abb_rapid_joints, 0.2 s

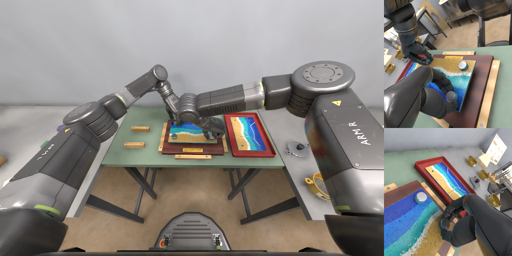R joints 102 12 -111 97 84 -105 157, 446 -89 66, -1 0 -100, 26 -96 0, 21, tips 11 29 124, 24 65 125, 6 64 126, -10 43 56, -22 42 51. L joints 82 13 -75 44 111 -99 -99, 534 79 67, -1 -1 -100, 67 74 -1, 21, tips 17 -28 125, 23 -64 125, 6 -64 125, -10 -43 56, -22 -42 51. Torso joints 292. Base. Head 0 46. Camera 94 1 521, 66 0 -75, 0 -100 0
T_ROB_R: MoveAbsJ [102.4,11.7,-111.0,96.8,84.0,-104.7,157.2], vmax, fine, tool0;
T_ROB_R: g_MoveTo 20.8;
T_ROB_R: Set_thumb [11.4,29.0,124.1];
T_ROB_R: Set_index [24.0,65.3,125.4];
T_ROB_R: Set_middle [5.8,64.3,125.6];
T_ROB_R: Set_ring [-10.2,42.7,55.7];
T_ROB_R: Set_little [-21.8,41.8,51.2];
T_ROB_L: MoveAbsJ [82.1,13.1,-74.7,43.8,110.8,-99.1,-99.4], vmax, fine, tool0;
T_ROB_L: g_MoveTo 21.1;
T_ROB_L: Set_thumb [17.0,-27.6,124.6];
T_ROB_L: Set_index [23.4,-64.0,125.2];
T_ROB_L: Set_middle [5.6,-63.6,125.4];
T_ROB_L: Set_ring [-10.4,-42.6,55.9];
T_ROB_L: Set_little [-21.8,-42.0,50.9];
Set_torso [292.3];
Set_base [0.0,0.0,0.0];
Set_head [0.0,46.2];

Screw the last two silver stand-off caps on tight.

T_ROB_R: MoveAbsJ [104.3,12.3,-109.8,97.8,85.0,-106.2,156.2], vmax, fine, tool0;
T_ROB_R: g_MoveTo 28.7;
T_ROB_R: Set_thumb [13.0,22.5,124.1];
T_ROB_R: Set_index [23.4,71.9,125.4];
T_ROB_R: Set_middle [5.8,70.8,125.6];
T_ROB_R: Set_ring [-10.2,42.8,57.0];
T_ROB_R: Set_little [-21.3,41.4,51.7];
T_ROB_L: MoveAbsJ [83.3,15.0,-73.2,47.3,111.6,-99.5,-95.8], vmax, fine, tool0;
T_ROB_L: g_MoveTo 28.8;
T_ROB_L: Set_thumb [15.9,-21.6,124.1];
T_ROB_L: Set_index [23.4,-70.5,125.2];
T_ROB_L: Set_middle [5.6,-70.6,125.4];
T_ROB_L: Set_ring [-10.5,-42.8,57.3];
T_ROB_L: Set_little [-21.6,-41.0,52.8];
Set_base [-0.1,0.0,0.0];
